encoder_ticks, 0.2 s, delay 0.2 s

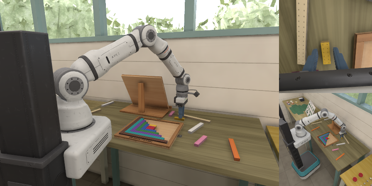R joints 39 59 77 0 45 64, 564 -408 32, 0 1 -100, -97 23 0, 34. Torso joints 565. Base. Camera -539 -412 440, 94 23 -24, 23 -97 -2
2493,2715,2919,2052,2560,2775,34,565,0,0,2048

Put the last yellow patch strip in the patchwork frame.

2493,2725,2918,2052,2550,2775,34,565,0,0,2048
